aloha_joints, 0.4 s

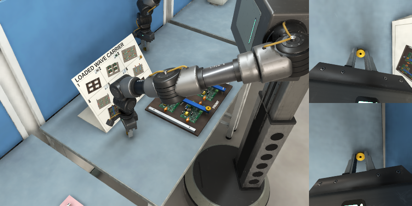R joints 73 44 -124 53 -44 15 -127, 523 -542 16, 0 0 -100, 82 -57 0, 24. L joints 69 -1 -108 37 -63 1 -24, 594 114 17, 0 0 -100, 42 -91 0, 24. Torso joints 920. Base. Camera 476 909 1049, 0 -69 -73, -100 1 -1
[1.201, -0.010, -1.887, 0.651, -1.093, 0.014, -0.412, 0.22, 1.266, 0.775, -2.163, 0.919, -0.772, 0.265, -2.210, 0.22, 0.920, 0.000, 0.000, 0.000]

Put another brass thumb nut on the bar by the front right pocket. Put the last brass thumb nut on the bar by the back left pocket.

[1.224, 0.018, -1.864, 0.722, -1.118, -0.011, -0.383, 0.00, 1.297, 0.798, -2.161, 0.966, -0.794, 0.247, -2.206, 0.00, 0.920, 0.000, 0.000, 0.000]
